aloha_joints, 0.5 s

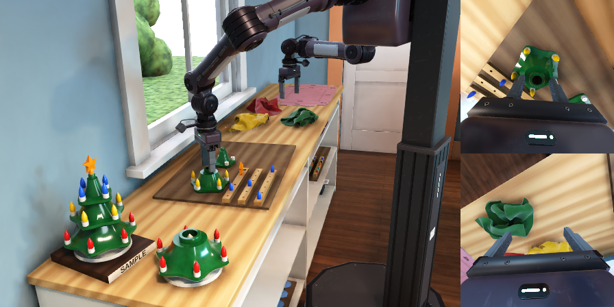R joints 29 6 14 63 -35 -93 19, 582 -310 165, 0 0 -100, 0 100 0, 110. L joints 53 60 -88 76 -56 -10 -13, 437 401 86, 0 0 -100, 90 -44 0, 51. Torso joints 890. Base. Camera -494 1368 626, 61 -71 -35, -77 -64 -4
[0.928, 1.039, -1.535, 1.324, -0.976, -0.178, -0.229, 0.46, 0.505, 0.105, 0.244, 1.100, -0.605, -1.621, 0.340, 1.00, 0.890, 0.000, 0.000, 0.000]

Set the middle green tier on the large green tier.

[0.916, 1.020, -1.540, 1.293, -0.961, -0.171, -0.240, 0.00, 0.506, 0.105, 0.244, 1.099, -0.604, -1.621, 0.340, 1.00, 0.890, 0.000, 0.000, 0.001]
